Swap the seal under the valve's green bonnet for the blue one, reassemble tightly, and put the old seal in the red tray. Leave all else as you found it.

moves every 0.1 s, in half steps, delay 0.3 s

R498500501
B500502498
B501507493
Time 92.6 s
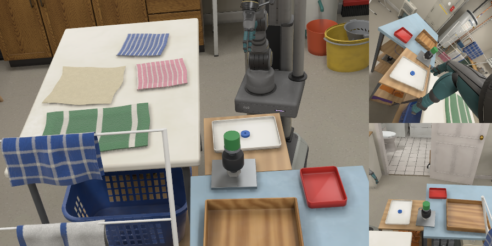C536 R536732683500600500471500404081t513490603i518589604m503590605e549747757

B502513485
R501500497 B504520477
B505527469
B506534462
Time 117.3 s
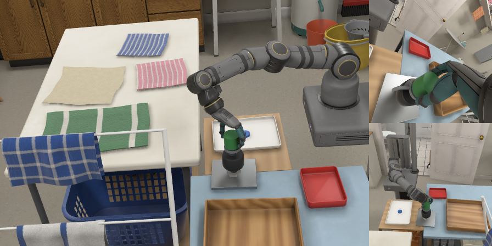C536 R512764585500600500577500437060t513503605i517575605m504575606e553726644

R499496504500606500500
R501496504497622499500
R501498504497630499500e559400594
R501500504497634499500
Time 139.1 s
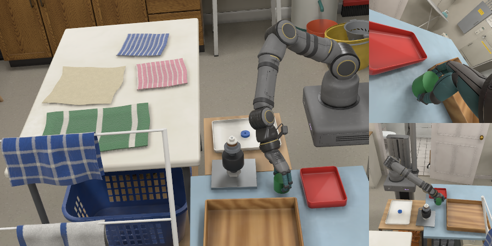C536 R548795560500600500536500407044t513509604i518566605m503565605e558711649

Rt500499500i501502500m500502500
Rt500499500i500502500m500502500
Rt500497500i500504500m500504500
Rt500494500i499507500m500508500
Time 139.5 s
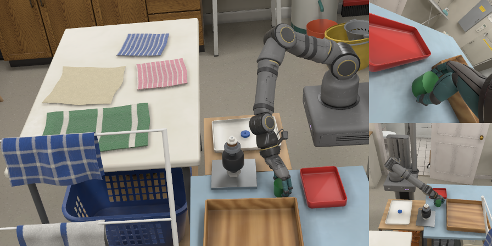C536 R548797561500600500536500407048t513507605i519568605m503567606e558712649

Rt500496500i499505500
Rt500499500
hold
hold
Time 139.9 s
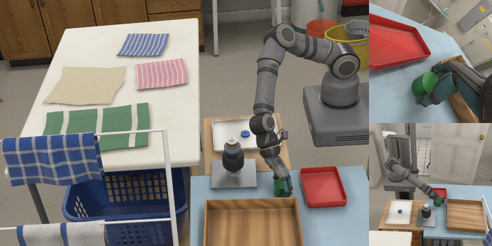C536 R548797561500600500536500407059t513502605i518574605m503574606e558712649

R499474503
R499448503498500501500t500503500i500497500m500497500
R499414504491504505500t500505500i500495500m500495500
R500396506482510510500i500495500m500495500
R497388510474514516500t499505500i500495500m500495500
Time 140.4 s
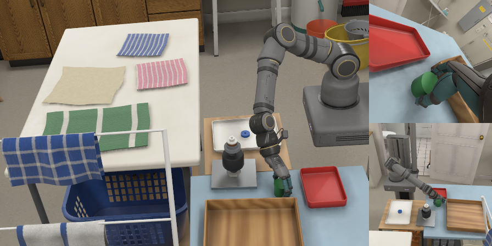C536 R548794560500600500536500407059t513503605i518574605m503575606e559710649

R493392515467516520500t499501500i500499500m500499500
R484398521463516522500t500512499i500492499m500496499
R472404529466516523500t500501500i500499500m500499500
R451410541472516518500t501508499i500494499m500496499
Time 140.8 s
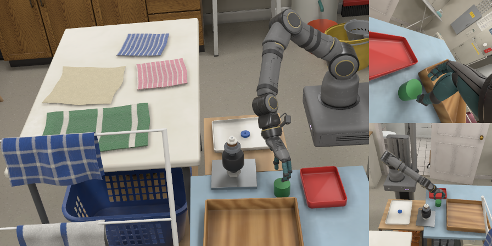C536 R547777561491599487530491405048t513508605i518568605m503569606e565700659

R433418549485518512500t500497500i500503500m500501500
R418434557502518499500m500501500
R410452557518518485500
R408470558527518475500
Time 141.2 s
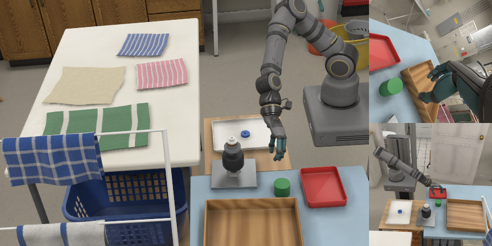C536 R540761566478594473523478405038t513515604i518564605m503566605e571696671

R407484556530516472500
R413494554529516473500
R419500552525514474500
R432502543519512481500
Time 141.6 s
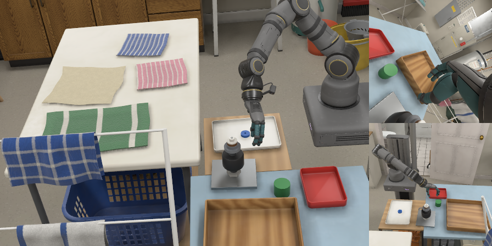C536 R525755576487598486511488401044t513511604i518568605m503568605e572695670

R449502535512510487500
R469500521506506494500
R485500512503504497500
hold
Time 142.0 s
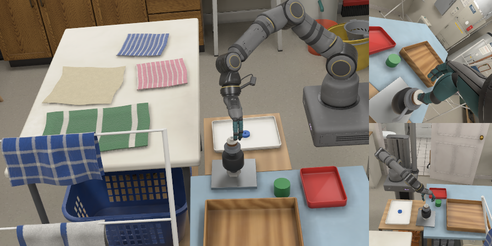C536 R514755584499600499503499400044t513511604i518568605m503568605e566699665

hold
hold
hold
hold
R498510501t500505500i500495500m500495500
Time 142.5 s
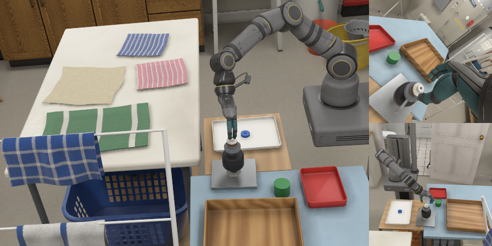C536 R512755585500600500501500400044t513511604i518568605m503568605e566700665

R498524501
R498532501t500505500m500495500
R501532502t500504500i500496500m500495500
R501526502t500504500i500496500
R499520503t500499500i500501500m500501500
Rt500504500i500498500m500499500
